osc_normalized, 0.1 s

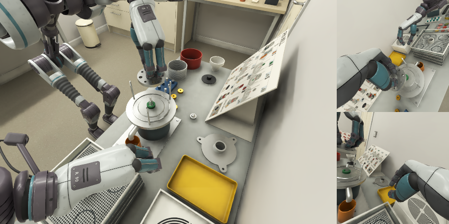R 857 -358 179, 15 46 -88, 69 58 42, 15, tips 21 40 153, 30 75 154, 6 75 154. L 733 -128 259, 0 0 -100, -87 50 0, 16, tips 22 -40 152, 33 -75 154, 9 -78 154. Base. Camera 978 -442 540, -31 55 -77, 86 50 1

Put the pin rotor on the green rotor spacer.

[0.000, 0.000, 0.000, 0.000, 0.000, 0.000, 0.75, 0.000, 0.000, 0.000, 0.000, 0.000, 0.000, 0.000, 0.000, 0.000, 0.010, -0.045, -0.062, 0.000, 0.000, 0.000, 0.99, 0.000, 0.000, 0.000, 0.000, 0.000, 0.000, 0.000, 0.000, 0.000, 0.000, 0.000, 0.000]
